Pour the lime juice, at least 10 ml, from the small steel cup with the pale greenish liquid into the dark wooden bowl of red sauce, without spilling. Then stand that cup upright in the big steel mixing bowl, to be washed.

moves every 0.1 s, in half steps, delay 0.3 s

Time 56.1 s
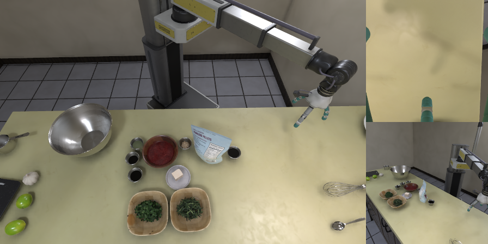C557 R637679374500600500571500570142t500418647i571541647m429541647e620618394

hold
R498500501t500504500i497498500m503498500
R493500503498502501500t500507500i494497500m506497500
R482500504497506503500t500510500i492495500m508495500
R473500508497510503500t500510500i491495500m509495500
R461500510496512501500t500509500i491495500m509495500
R450500515496516501500t500506500i491495500m509495500
R438500517496520501500t500505500i491495500m509495500
R430500518494524502500t500505500i491495500m509495500
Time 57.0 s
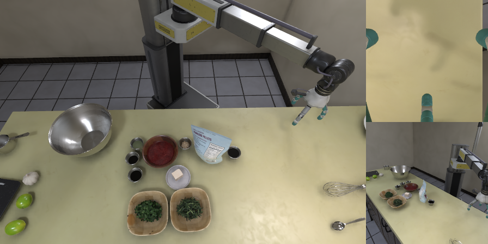C557 R634679375499600499574502568126t500429647i562536647m438536647e618618395

R417498518493526503500t500506500i491495500m509495500
R408498522493530503500t500507500i491494500m509494500
R400498523493534503500t500508500i490494500m510494500
R389498522491538504500t500508500i491495500m509495500
R382496523488542502500t500508500i496498500m504498500
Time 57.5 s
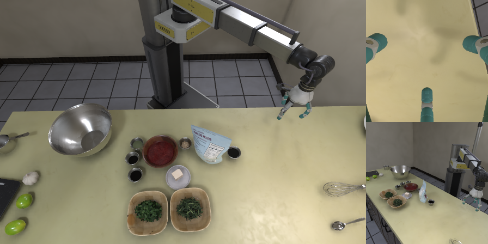C557 R617679379497600494585506553099t500439647i548528647m452528647e603618403

R376496523486544503500t500508500i497498500m503498500
R375496521485546501500t500508500
R376496517485546501500t500505500
R379496513487546499500t500501499i498499499m502499499
R383494512485544499500t500504499i494497499m506497499
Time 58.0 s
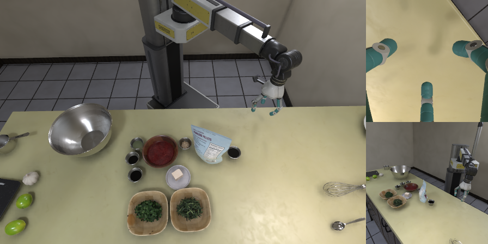C557 R588679385492599487598511519075t500451647i538522647m462522647e579618414

R384494509485544499500t500502500i499500500m501500500
R385492507484546497500i501501500m499501500
R389492501482546496500
R391492500482544496500
R397494498482544496500
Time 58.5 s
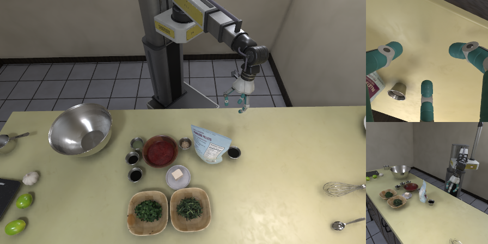C557 R556677388486597479597509478064t500458646i534520646m466520646e554618424

R397492494482544496500
R400492490481544494500
R401490488480542493500
R405490486480542493500
R408490483480542493500
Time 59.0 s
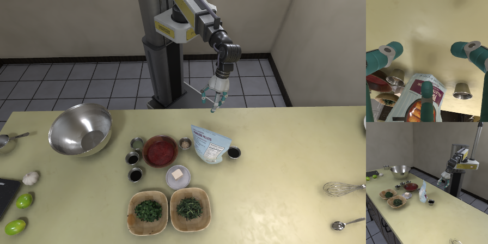C557 R528676387480594471580499440068t500458647i536521646m464521646e533618430

R411488480478542491500
R412488477478542491500
R415488474477540489500
R419488471477540489500
R420488468476540488500
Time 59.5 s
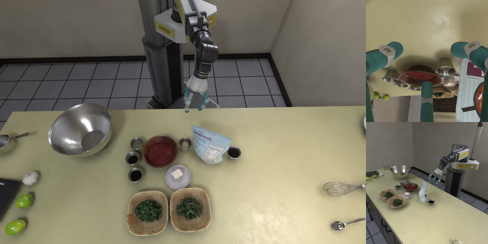C557 R503673383475589463551480417068t500458647i536521646m464521646e515618431

R423486465476540488500
R426486462476538488500
R430486460475538486500
R433486459475536486500
R440486459476534488500
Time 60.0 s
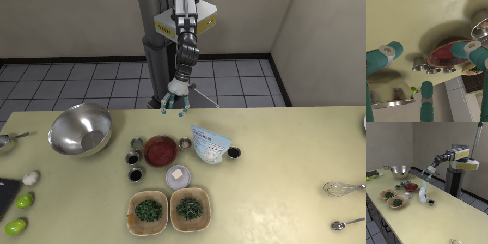C557 R482670375469584456516459410068t500458647i536521646m464521646e501618428

R446486458478532487500
R453488460478528487500
R456488463481526488500
R461488465481522490500
R467490468484520491500
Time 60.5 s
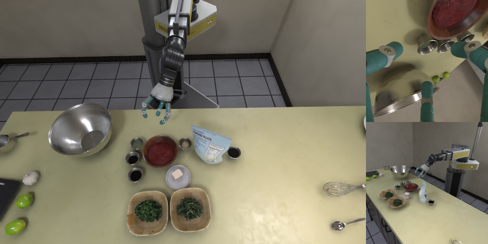C557 R465666364464579449482441421068t500458647i536521646m464521646e489618421

R472492470486518490500
R477492472488516492500
R481494477489512493500
R482494481492510495500
R486496486492508496500
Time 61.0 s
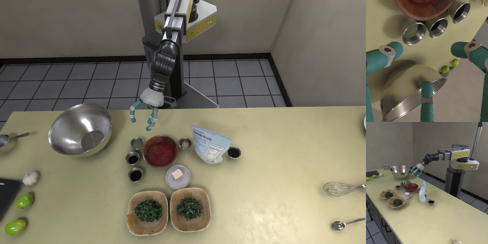C557 R455664355462574445461433437068t500458647i536521646m464521646e483618414

R491496488495506498500
R495498493497504499500
R499498496499502498500
hold
hold
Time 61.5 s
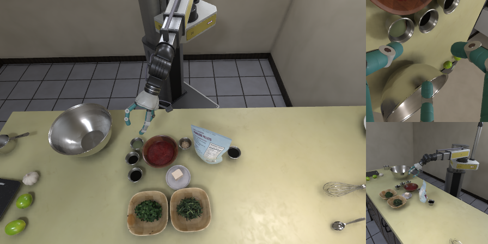C557 R451662350460572443453430446068t500458647i536521646m464521646e480618410

hold
hold
R500510500e500512500
R500528500e500528500
R500546500e499542498
R500554500e499548496
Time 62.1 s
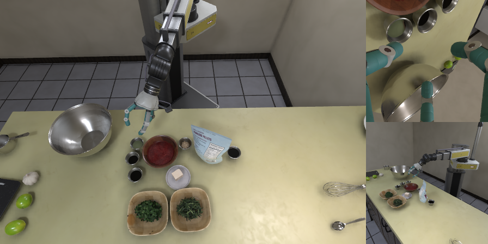C557 R451662350460572443452431447068t500458647i536521646m464521646e480618410

R500556500e499548496
R500550500e500546500
R500536500e501542504
R500518500e501522504
hold
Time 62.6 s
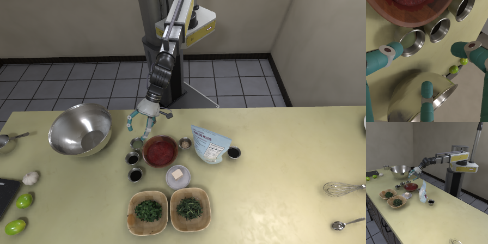C557 R451674350460573444451432446068t500458647i536521646m464521646e480628409

hold
R489498500497498497500
R480500497496498495500
R473500497495496493500
R477502496495496493500
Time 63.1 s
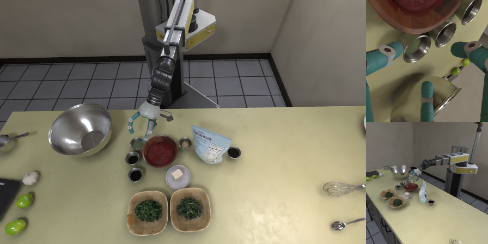C557 R451677349460572443452431447068t500458647i536521646m464521646e480633410

R483506496500498494500
R492512495509500495500
R497522493514500493500
R496528491519500489500
R494532489523500487500
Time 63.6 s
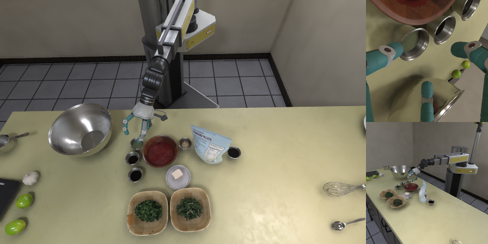C557 R445678348466573441449432447068t500458647i536521646m464521646e473633410

R493532488525500486500
R494532489524500485500
R495528491522500485500t500502500i499499500m501499500
R495524493521500488500t500505500i496497500m504497500
R495518493520500490500t500505500
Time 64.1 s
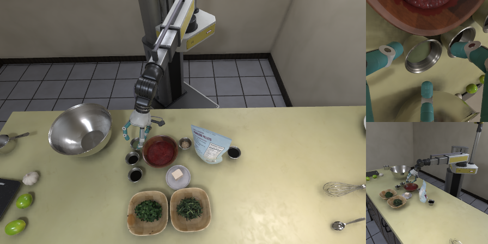C557 R445686346474586455443449436068t500458647i536521646m464521646e468633400

R498512494516500492500t500505500i496498500m504498500
R499508496511500494500t500506500i496498500m504498500
Rt500506500i496498500m504498500
Rt500506500i496498500m504498500
Rt500506500i496498500m504498500
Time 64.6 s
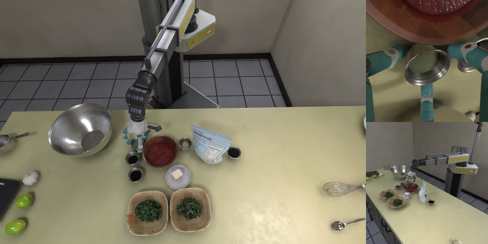C557 R444691345483594470439466428058t500464647i532519647m468519647e462633389

Rt500501500i496498500m501500500
Rt500503499i497498499m503498499
Rt500506498i494496498m507495498
Rt500510496i490494496m512493496
Ri490494496m512493496
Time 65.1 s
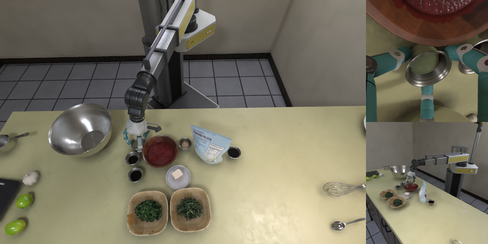C557 R444691345483594471439467428049t500469647i528517647m471517647e461633387

hold
hold
hold
R500498500i492496498
R500486500e500486500
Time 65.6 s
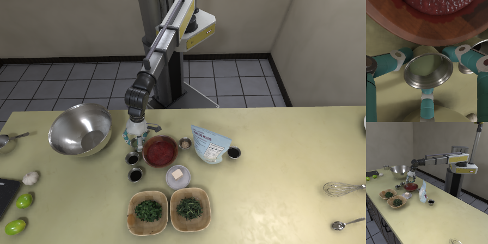C557 R444691345483594471439467428044t500472646i526515645m473516646e461633387

R500468500e500470500
R500452500e501456502
R501446502m509492496e501452504
R501450502e501454502
R500460500e499460498
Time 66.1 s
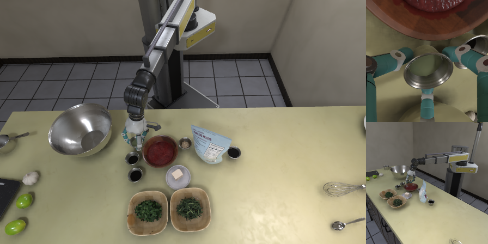C557 R444687345483594471439467428044t500472646i526515646m473516646e461630387

Re499478496
R500496500
hold
hold
hold
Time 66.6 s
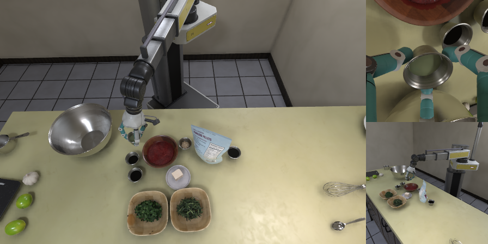C557 R444678345483594471439467428044t500471646i526515646m473515646e461620387

hold
hold
hold
hold
hold
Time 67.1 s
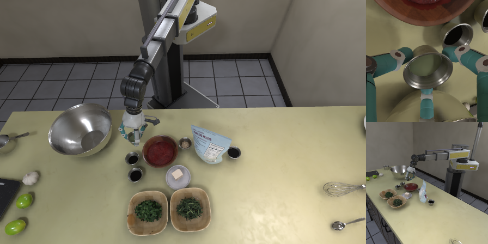C557 R444678345483594471439467428044t500471646i526515646m473515646e461620387

hold
R506502500504508499500
R512504498507518497500
R524506495511528496500
R537506495512534493500
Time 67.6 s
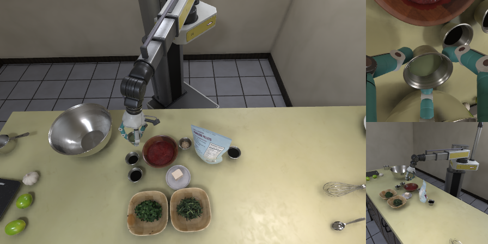C557 R444678345483594471438467428044t500471646i526515646m473515646e461620387

R552506491512536491500
R566506488513536489500
R577508484514536486500
R585508481513534484500
R584506479511534483500
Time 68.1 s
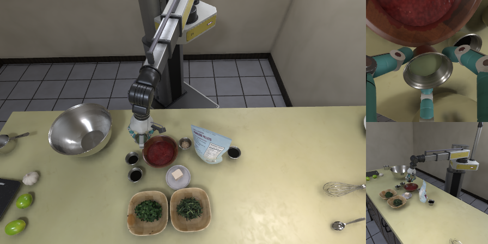C557 R453680344483597486420478445044t500471646i526515646m473515646e468620379

R578504479508536482500
R563502479507534480500
R548500480507532478500
R530498482505532474500
R518494485505530473500
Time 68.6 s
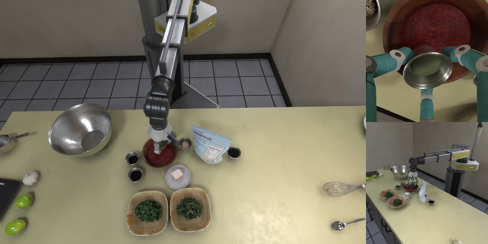C557 R474681339495600499404495472044t500471646i526515646m473515646e480620366

R507492489504528471500
R500490489502528471500
R496488491500528470500
R495484491500528470500
R495480493498528471500t500508498i492495497
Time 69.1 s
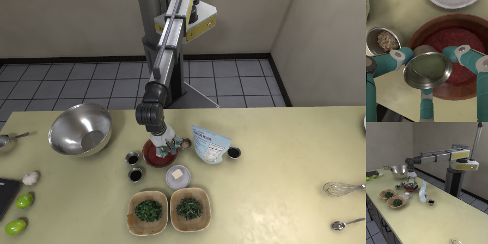C557 R481680335519598503402519499044t500471646i526515646m473515646e475620359

R493478494496528472500
R493474494494528472500
R493472492493528471500
R493470494491528471500
R492468495489528472500
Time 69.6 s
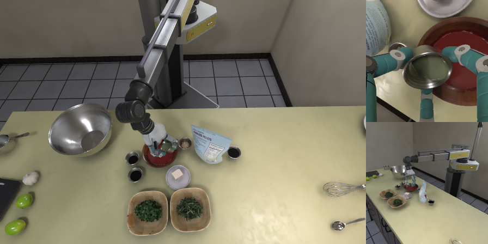C557 R480675333543590493413543522044t500471646i526515646m473515646e461620362

R492462496488528474500
R490460497488528474500
R490460497486528473500
R490458497484528474500
R491456499485528476500
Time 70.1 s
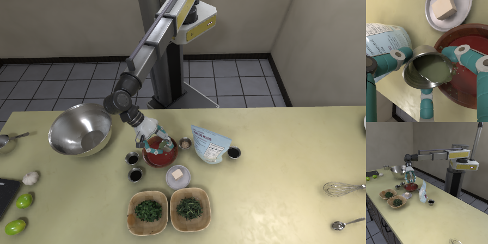C557 R479666331559576473434565537044t500471646i526515646m473515646e451620371

R492452501483528477500
R490450502481528477500
R492450501479526478500
R494448500480524480500i493495498
R493448503478520481500
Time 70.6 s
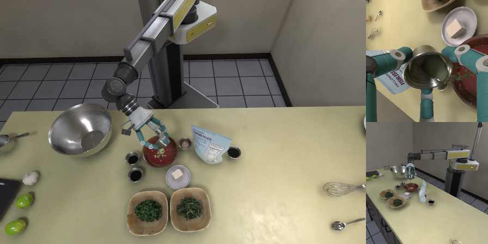C557 R476655330564556448460582540044t500471646i526515646m473515646e446620384

R493452505481516484500
R495460504484512487500
R498476501490508491500
hold
hold
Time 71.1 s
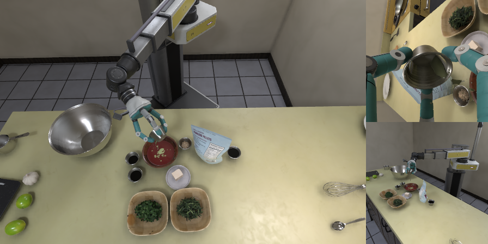C557 R474641330560535428481593530044t500471646i526514646m473515646e447620397

hold
hold
hold
hold
hold
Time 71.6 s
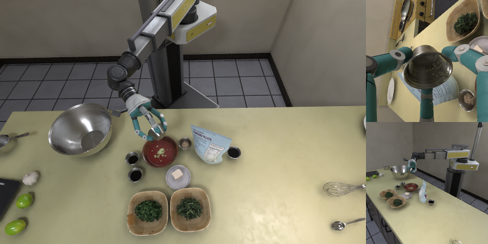C557 R474639330559532426485595528044t500471646i526514646m473515646e447620399

hold
R501502502496500506500
R501506502492502514500
R503510501487502528500
R500516500481502541500
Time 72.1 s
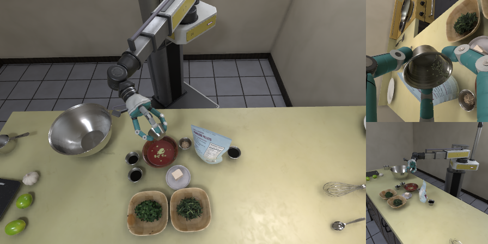C557 R474639330559532426484595528044t500471646i526514646m473515646e447620399

R496518501475502554500
R493520505474502563500
R486520507477500569500
R474520510480500572500
R461520510484498572500
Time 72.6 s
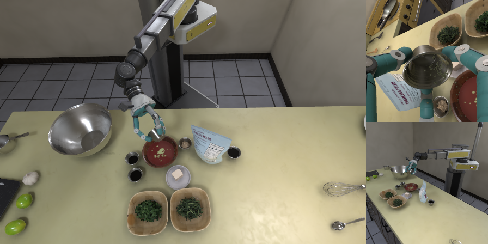C557 R473643330546538420453587514044t500471646i526514646m473515646e453620403

R452516514486496571500
R441512518488496571500
R431508522490496570500
R423504522494494569500t499509497i494496498m509493497
R417502523496494570500
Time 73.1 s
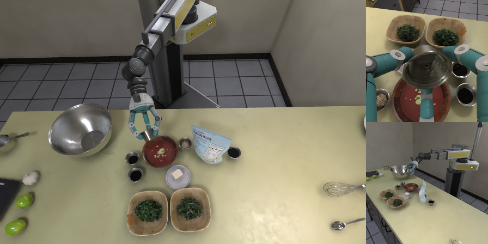C557 R463648333521546413410543501044t500471646i526514646m473515646e459620409

R413500524499494571500
R414500526503494571500
R411500525507496570500
R413500524511496569500
R413502524516494565500
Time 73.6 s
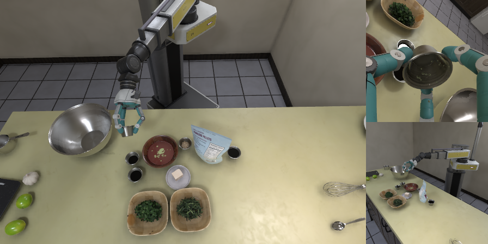C557 R442649338496547412402481495044t500471646i526514646m473515646e455620416

R413506524521494561500
R413514524525494555500
R412520522530494546500
R414530522533494537500
R418536520536494527500
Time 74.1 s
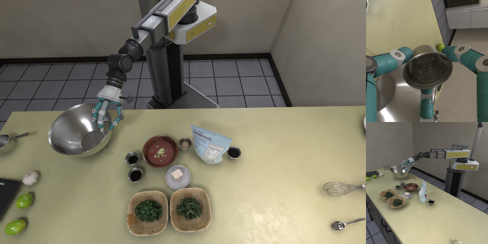C557 R418650345473548417429432483044t500471646i526514646m473515646e447620419

R426542519537494518500
R432546517538492511500
R443550513539492502500
R450550510537494497500
R460548508535496491500
